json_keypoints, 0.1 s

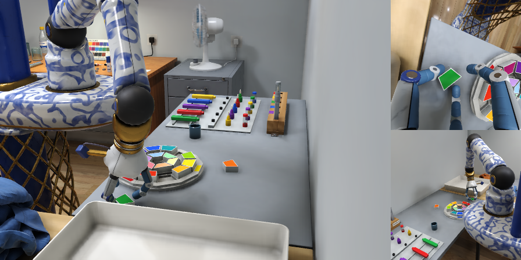R 353 -320 812, -30 26 -92, 22 95 20, 48, tips 0 -32 147, 27 16 147, -28 16 146. Base. Camera 716 -1038 1253, -24 91 -35, 97 25 -1
{"arm": {"points": [388.5, -351.8, 921.7, 345.0, -352.9, 804.8, 360.0, -287.9, 818.4], "thumb": [0.0, -32.1, 146.7], "index": [27.5, 15.7, 146.5], "middle": [-27.8, 16.5, 146.3]}, "base": [0.0, 0.0, 0.000]}

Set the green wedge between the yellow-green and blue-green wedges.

{"arm": {"points": [388.5, -351.7, 916.5, 346.0, -349.2, 800.4, 359.2, -291.7, 812.4], "thumb": [0.0, -28.1, 145.7], "index": [22.5, 12.7, 145.5], "middle": [-22.8, 13.5, 145.3]}, "base": [0.0, 0.1, 0.000]}
